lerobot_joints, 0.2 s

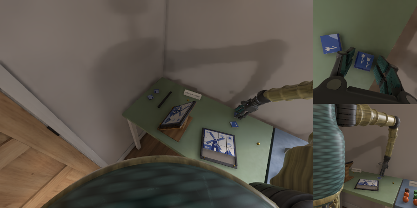R joints 107 62 12 72 -23 -37 -98, 640 -741 35, 12 23 -97, 87 -49 -1, 63. Torso joints 820. Camera 127 -15 883, 63 -8 -77, -12 -99 0
{"j1.pos": 107.4, "j2.pos": 61.5, "j3.pos": 11.7, "j4.pos": 72.4, "j5.pos": -23.3, "j6.pos": -36.7, "j7.pos": -97.5, "grip.pos": 56, "t1.pos": 819.7}

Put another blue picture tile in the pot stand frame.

{"j1.pos": 105.8, "j2.pos": 61.6, "j3.pos": 12.8, "j4.pos": 71.9, "j5.pos": -22.7, "j6.pos": -35.9, "j7.pos": -98.3, "grip.pos": 40, "t1.pos": 819.8}
